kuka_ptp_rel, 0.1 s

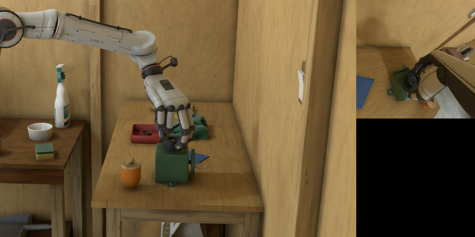R joints -13 25 81 -62 81 64, 714 26 127, -1 0 -100, 48 -88 0, 64, tips 21 24 176, 33 109 178, 8 109 178, -14 57 92, -31 57 84. Torso joints 369. Camera 399 -1622 726, 19 93 -30, 98 -19 3

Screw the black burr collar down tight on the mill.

PTP_REL {A1 1.65, A2 -2.61, A3 3.58, A4 5.08, A5 -8.83, A6 -7.24}
GRIP(64.3)
